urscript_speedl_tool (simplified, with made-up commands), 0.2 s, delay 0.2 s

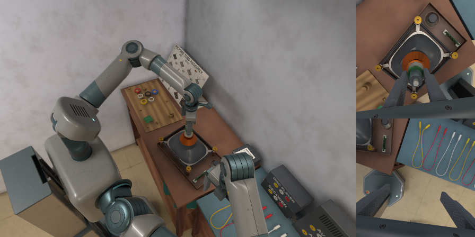R 161 765 269, 0 100 0, 63 0 -78, 128. L 74 920 712, 0 100 0, -1 0 -100, 38. Base. Camera 1144, 1 76 65, 100 -2 0

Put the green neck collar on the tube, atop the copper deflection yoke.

right: speedl(in_tool([0.000, 0.000, 0.000, 0.00, 0.00, 0.00]), a=5)
right: rq_move(0)
left: speedl(in_tool([0.001, 0.000, 0.024, 0.00, 0.00, 0.00]), a=5)
left: rq_move(191)
set_base([0.000, 0.000, 0.00])
